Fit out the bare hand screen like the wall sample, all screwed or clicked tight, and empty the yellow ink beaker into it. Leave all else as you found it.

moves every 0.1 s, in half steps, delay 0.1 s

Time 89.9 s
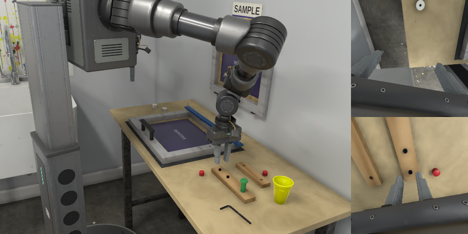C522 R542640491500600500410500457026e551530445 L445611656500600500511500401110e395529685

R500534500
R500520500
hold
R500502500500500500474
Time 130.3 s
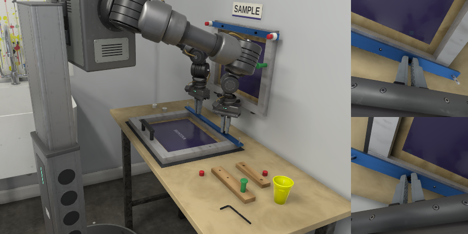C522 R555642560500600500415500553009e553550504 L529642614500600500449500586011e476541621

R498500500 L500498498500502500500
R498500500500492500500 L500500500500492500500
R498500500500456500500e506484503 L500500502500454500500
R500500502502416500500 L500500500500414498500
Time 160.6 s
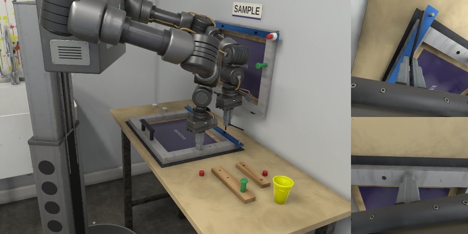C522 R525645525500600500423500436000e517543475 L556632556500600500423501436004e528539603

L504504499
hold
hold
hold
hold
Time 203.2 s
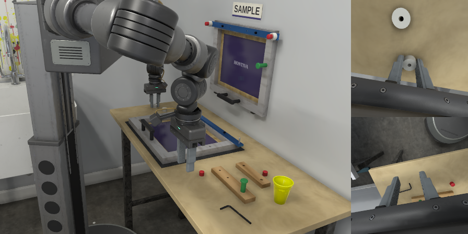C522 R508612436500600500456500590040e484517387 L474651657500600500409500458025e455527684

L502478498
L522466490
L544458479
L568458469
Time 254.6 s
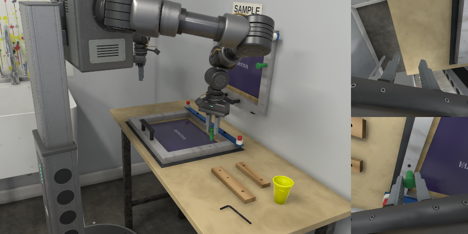C522 R537630532500600499418500558022e556530483 L456611653500600500501500400040e413519687

hold
R499514496
R495526491
R495524491
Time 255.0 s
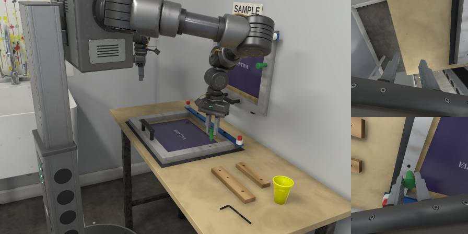C522 R537631532500600500418500558022e556531483 L456611653500600500501500400040e413519687

R497516495
R500512498
R500512500
hold
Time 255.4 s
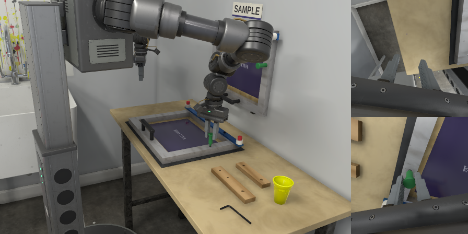C522 R537636531500600500418500558022e556534483 L457611653500600500501500400040e413519687

hold
hold
R498508498
R500516500500500500512
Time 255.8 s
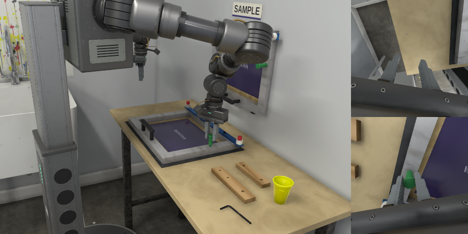C522 R537637531500600500418500558022e556535483 L456611653500600500501500400040e413519687

R500514500
hold
hold
R500496500 L500500500
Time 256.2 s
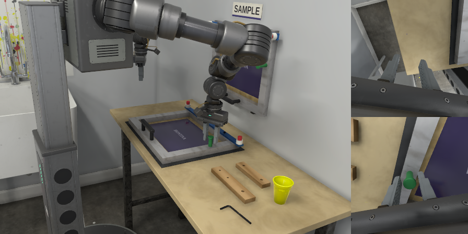C522 R537639531500600500418500558034e555537483 L456611653500600500501500400040e413519687

R500476500
R500458500
R500466500
hold
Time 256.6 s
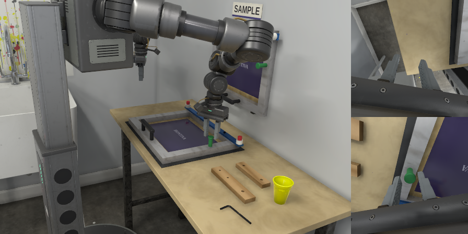C522 R537633531500600500418500558034e556534482 L457611653500600500501500400040e413519687

hold
R502500500500500500466
hold
hold
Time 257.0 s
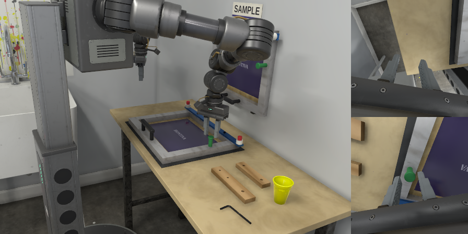C522 R537633531500600500418500558033e556533482 L457611653500600500501500400040e413519687

hold
hold
hold
R500502500
R500510500
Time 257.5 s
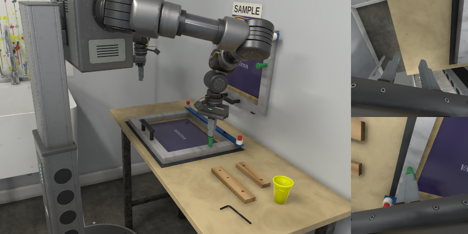C522 R537633531500600500418500558000e556533482 L456611653500600500501500400040e413519687

R500518500
R500522500e497512506
R500528500e497512508
R500530500
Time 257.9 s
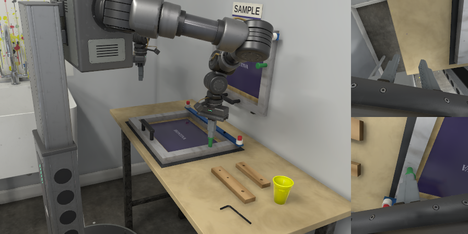C522 R537634531500600500418500558000e556534482 L456611653500600500501500400040e413519687

hold
hold
hold
hold
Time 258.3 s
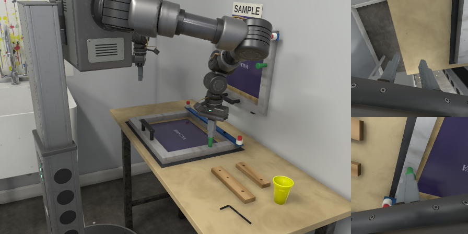C522 R537634531500600500418500558000e556533483 L456611653500600500501500400040e413519687

hold
L508500503
L510500504
hold
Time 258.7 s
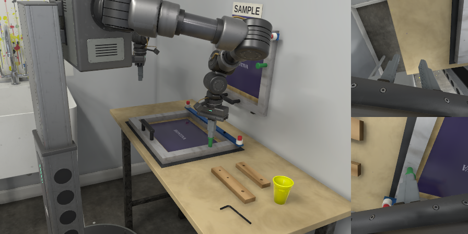C522 R537634531500600500418501558000e556533483 L456611653500600500501500400040e413519687

hold
R500508500
R501490496500498500540
R511478473500496498540
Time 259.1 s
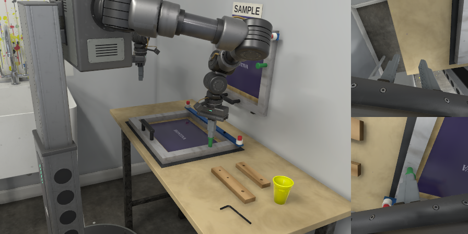C522 R537634531500600500418500558000e556533483 L456611653500600500501500400040e413519687

R519472448501488494540
R522484441500468488540 L496498497
R524494445497448479540
R527500448495440473540e497492469
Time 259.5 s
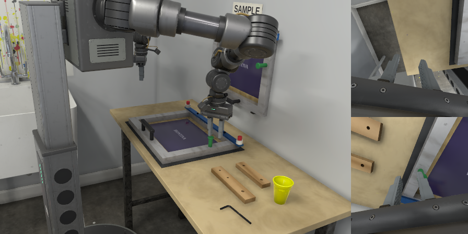C522 R540630522505600500412504547037e556529474 L457611653500600500501500400040e413519687

R532504445491438472538e497496461
R533504439488440474500e492498454
R532504430484440473500e488508437
R533504427483440471500e477522421
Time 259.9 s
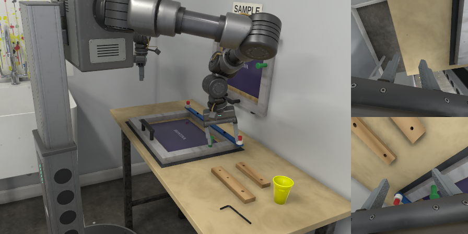C522 R547630510524597501403524503090e555528465 L457611653500600500501500400040e413519687

R536506423480442472500e469520409
R535506427478446474500
R532506432476448474500
R526504442478456476500
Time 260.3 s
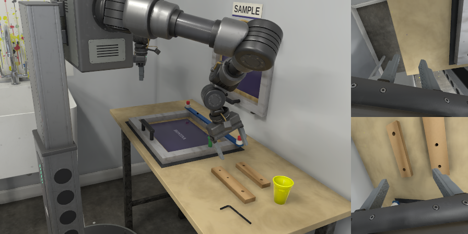C522 R554631494543590502418540459090e549532446 L457611653500600500501500400040e413519687

R524504445477462480500
R523502451479464482500
R524502453479464482500
R525502449475464479500e460504449
